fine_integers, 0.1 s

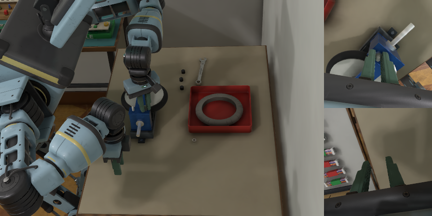R 358 -339 167, 0 0 -100, 1 100 0, 30. L 396 -33 125, 0 0 -100, -87 -49 0, 12. Base. Camera 679 -1379 1322, -12 74 -66, 99 9 -9
35848,-33950,16718,-206,-31373,2,2973,39646,-3338,12507,27111,-15850,-16,1181,0,0,0

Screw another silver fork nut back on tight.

35869,-33948,16747,-210,-31380,3,2973,39659,-3332,12527,22569,-21842,-20,0,17,11,1
